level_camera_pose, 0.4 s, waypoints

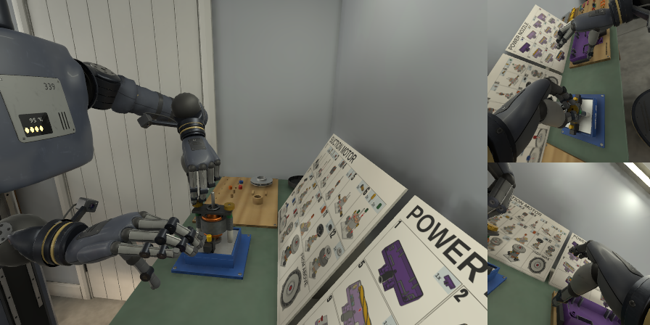R -110 245 313, 77 64 2, 64 -76 -11, 96, tips 15 -12 123, 21 106 124, 4 106 125, -13 107 122, -28 104 102. L -113 229 517, 0 100 1, -43 -1 91, 10, tips 15 -34 124, 23 -59 126, 6 -59 125, -10 -40 66, -22 -39 60. Base. Camera 372, 0 28 96, 100 1 0
R472561328577564502564424489096t500500500i500500500m500500500r500500500l500500500 L472557379500600501457499591010t500500500i500500500m500500500r500500500l500500500 B500500500

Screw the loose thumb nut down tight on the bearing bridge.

R473561328 L472559379500600500470499595011i500499500m500499500
